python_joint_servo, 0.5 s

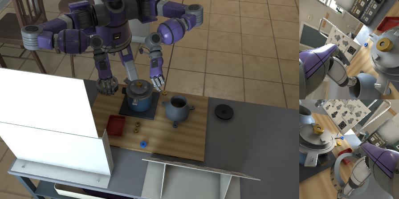R joints 141 59 -110 139 61 -78 87, 437 -168 157, 1 -1 -100, 100 -6 1, 96, tips 15 -15 121, 22 108 123, 4 106 126, -12 104 121. L joints 128 36 -97 113 49 -70 45, 572 61 191, 34 28 -90, -81 57 -13, 26, tips 15 -18 124, 15 -75 125, 6 -43 74, -10 -40 66. Torso joints 423. Base. Camera 1389 -337 1148, -60 25 -76, 38 93 1
right.servo_j([2.455, 1.033, -1.926, 2.424, 1.057, -1.354, 1.525])
right.gripper.move(0.096)
right.move_thumb(0.015, -0.015, 0.121)
right.move_index(0.022, 0.108, 0.123)
right.move_middle(0.004, 0.106, 0.126)
right.move_ring(-0.012, 0.104, 0.121)
left.servo_j([2.236, 0.625, -1.700, 1.972, 0.860, -1.216, 0.788])
left.gripper.move(0.026)
left.move_thumb(0.015, -0.018, 0.124)
left.move_index(0.015, -0.075, 0.125)
left.move_middle(0.006, -0.043, 0.074)
left.move_ring(-0.010, -0.040, 0.066)
torso.move(0.423)
base.move(0.000, 0.000, 0.000)

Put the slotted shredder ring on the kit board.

right.servo_j([2.213, 1.055, -2.084, 2.421, 0.668, -1.271, 1.667])
right.gripper.move(0.092)
right.move_thumb(0.011, 0.000, 0.124)
right.move_index(0.020, 0.096, 0.126)
right.move_middle(0.004, 0.094, 0.126)
right.move_ring(-0.011, 0.098, 0.122)
left.servo_j([2.303, 0.522, -1.745, 2.131, 0.729, -1.300, 0.704])
left.gripper.move(0.027)
torso.move(0.421)
